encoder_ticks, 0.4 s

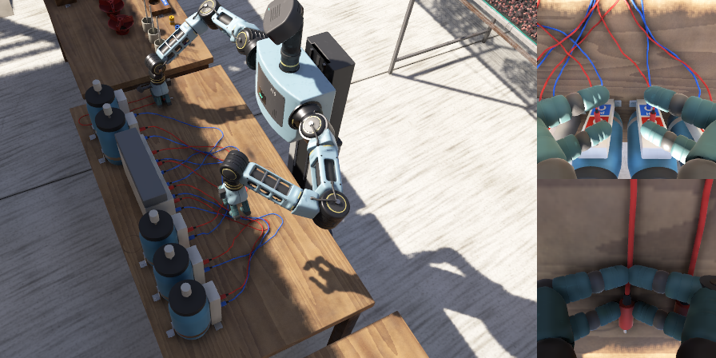R joints 29 83 -60 91 -98 59 -82, 374 -492 -9, 0 0 -100, 0 -100 0, 0, tips 19 -5 108, 19 8 108, -19 12 108, -19 -12 108. L joints 61 73 -48 125 -89 106 139, 382 289 243, 0 0 -100, 0 100 0, 26, tips 19 21 109, 19 -21 109, -19 -21 109, -19 21 109. Torso joints 724. Base. Camera 755 1122 1626, -30 -52 -80, -89 45 5
2382,2991,1363,3087,936,2724,1118,0,19,-5,108,19,8,108,-19,12,108,-19,-12,108,2739,2875,1503,3469,1033,3255,3633,26,19,21,109,19,-21,109,-19,-21,109,-19,21,109,724,0,0,2048

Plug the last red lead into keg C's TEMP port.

2394,3008,1376,3117,939,2752,1234,0,19,8,96,19,-11,90,-19,-7,91,-19,7,91,2739,2876,1504,3471,1034,3255,3633,26,19,21,110,19,-22,109,-19,-21,110,-19,21,110,724,0,0,2048
